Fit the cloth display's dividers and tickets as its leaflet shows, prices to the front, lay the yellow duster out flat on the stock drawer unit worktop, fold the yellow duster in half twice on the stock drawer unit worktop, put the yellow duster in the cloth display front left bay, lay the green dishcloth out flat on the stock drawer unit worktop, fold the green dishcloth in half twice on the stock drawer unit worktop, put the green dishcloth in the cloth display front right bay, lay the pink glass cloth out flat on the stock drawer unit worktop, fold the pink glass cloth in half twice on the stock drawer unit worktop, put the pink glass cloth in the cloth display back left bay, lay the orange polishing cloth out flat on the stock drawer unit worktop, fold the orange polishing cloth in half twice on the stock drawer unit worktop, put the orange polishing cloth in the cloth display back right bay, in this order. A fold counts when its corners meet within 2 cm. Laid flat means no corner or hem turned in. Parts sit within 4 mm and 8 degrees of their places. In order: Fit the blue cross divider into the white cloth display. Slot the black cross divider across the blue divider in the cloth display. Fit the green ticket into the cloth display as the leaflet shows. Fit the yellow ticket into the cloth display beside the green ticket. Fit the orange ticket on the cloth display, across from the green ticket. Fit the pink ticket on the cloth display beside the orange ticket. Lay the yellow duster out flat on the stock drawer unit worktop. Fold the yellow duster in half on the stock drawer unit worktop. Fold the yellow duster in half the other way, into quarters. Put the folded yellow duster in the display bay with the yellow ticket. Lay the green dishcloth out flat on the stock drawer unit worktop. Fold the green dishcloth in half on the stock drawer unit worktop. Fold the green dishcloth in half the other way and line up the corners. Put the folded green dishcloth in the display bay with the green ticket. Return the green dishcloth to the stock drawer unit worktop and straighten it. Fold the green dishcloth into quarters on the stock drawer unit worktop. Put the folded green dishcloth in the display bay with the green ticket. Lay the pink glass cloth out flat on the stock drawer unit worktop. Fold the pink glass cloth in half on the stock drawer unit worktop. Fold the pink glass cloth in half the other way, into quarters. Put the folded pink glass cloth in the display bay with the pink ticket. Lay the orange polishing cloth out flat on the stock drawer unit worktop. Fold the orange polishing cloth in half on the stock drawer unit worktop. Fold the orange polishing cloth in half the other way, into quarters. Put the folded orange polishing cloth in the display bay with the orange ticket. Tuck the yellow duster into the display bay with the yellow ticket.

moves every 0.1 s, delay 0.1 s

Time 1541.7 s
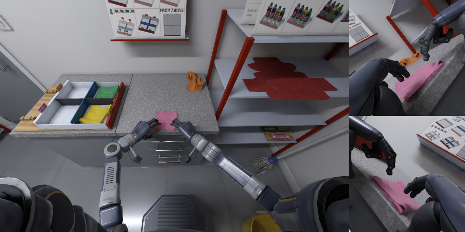C552 R504656345459577549451436559075t515502625i524592626m506592626r491541566l479539560e591624250 L471656345542574553454568443075t515499624i524408625m507408625r490460566l479461559e454633232 E500552

R500513503 L500513504
R500509501 L500510502
R500506500 L500506501
hold
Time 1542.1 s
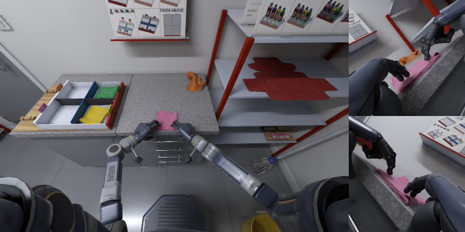C552 R504662346458576549451435558076t515501625i524592626m506593626r491541566l479539560e589625250 L471662347543573553454568443076t514499624i524408625m507408625r490460566l479461559e452633234 E500552

hold
Rm500499500
hold
R500500499 L500501499
R500502499 L500502499
R500503499 L500503499
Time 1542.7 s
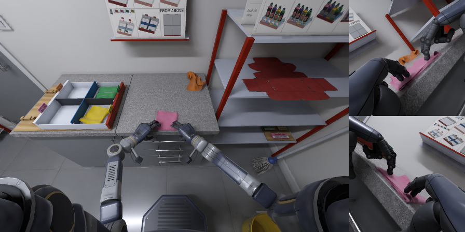C552 R504662347458576550451435558077t515501625i524592626m506593625r491541566l479539560e589625250 L471662347543573553454568443076t514499624i524408625m507408625r490460566l479461559e452633234 E500552

R500502499m500498500 L500502499
L500502499
Ri500499499
R500501498 L500501499
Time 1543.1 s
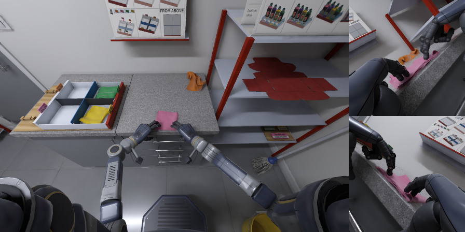C552 R504663347458576550451435558077t515501625i524593626m506594625r491541566l479539560e589625250 L471663348543573553455568443077t514499624i524407625m507407625r490460566l479461559e452633234 E500552

R500502497m500497499 L500501497
R500502496 L500501495
R500501495m500496500 L500501494m499501500
R500501493 L500501493m499502500
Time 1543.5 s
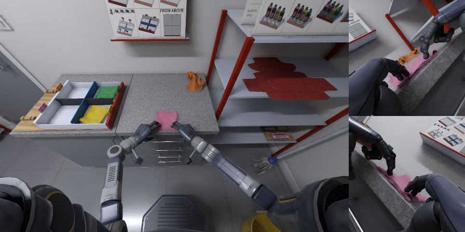C552 R504663346458576550451435558078t515501625i524593625m506594624r491541566l479539560e588625248 L471663346543573553455568443078t514499624i524406625m507406625r490460566l479461559e453633233 E500552

R500501492 L500501492i500503500
R500501492i500498501m500496501 L500501491m500503500
R500501492m500495501 L500501491i500503501
R500501492 L500501491
